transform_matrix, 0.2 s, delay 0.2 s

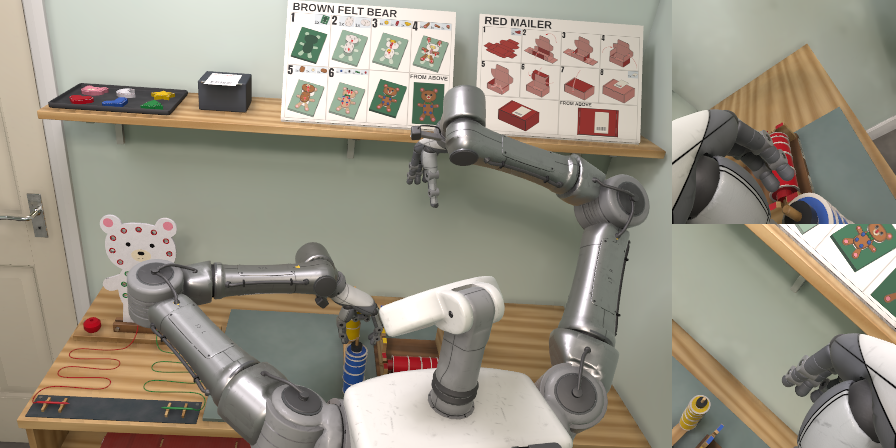R 533 -90 582, 0 0 -100, 100 0 0, 104, tips 9 -10 133, 25 112 135, 6 113 135, -11 113 131. L 507 26 209, 0 -1 -100, 0 100 -1, 49, tips 14 -23 135, 26 -88 136, 7 -88 136, -11 -44 71. Base. Camera -527 322 1058, 87 -19 -46, -18 -98 7
right matrix: 0.000 1.000 -0.003 0.533 1.000 0.000 -0.002 -0.090 -0.002 -0.003 -1.000 0.582; gripper: 0.104; thumb: 0.009 -0.010 0.133; index: 0.025 0.112 0.135; middle: 0.006 0.113 0.135; ring: -0.011 0.113 0.131
left matrix: -1.000 0.002 -0.001 0.507 0.002 1.000 -0.015 0.026 0.001 -0.015 -1.000 0.209; gripper: 0.049; thumb: 0.014 -0.023 0.135; index: 0.026 -0.088 0.136; middle: 0.007 -0.088 0.136; ring: -0.011 -0.044 0.071
base: 0.000 0.000 0.000

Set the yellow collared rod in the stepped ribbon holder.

right matrix: 0.000 1.000 -0.002 0.533 1.000 0.000 0.000 -0.090 0.000 -0.002 -1.000 0.582; middle: 0.007 0.113 0.135
left matrix: -1.000 0.001 -0.001 0.506 0.001 1.000 -0.013 0.026 0.001 -0.013 -1.000 0.212; gripper: 0.039; index: 0.026 -0.078 0.136; middle: 0.007 -0.078 0.136
